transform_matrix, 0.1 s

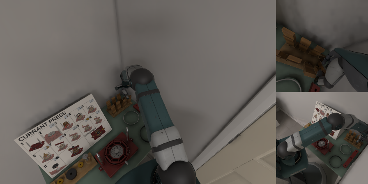R 685 -34 80, -42 -6 -90, 90 6 -42, 14, tips 17 26 107, 17 67 107, 6 43 74. Base. Camera 14 142 875, 64 -26 -72, -38 -93 0
matrix: -0.080 0.903 -0.421 0.685 0.996 0.059 -0.063 -0.034 -0.032 -0.425 -0.905 0.080; gripper: 0.014; thumb: 0.017 0.026 0.107; index: 0.017 0.067 0.107; middle: 0.006 0.043 0.074
base: 0.000 0.000 0.000

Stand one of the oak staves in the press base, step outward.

matrix: -0.081 0.903 -0.421 0.691 0.996 0.061 -0.061 -0.033 -0.030 -0.424 -0.905 0.083; gripper: 0.011; thumb: 0.017 0.029 0.106; index: 0.017 0.065 0.106; middle: 0.006 0.043 0.072
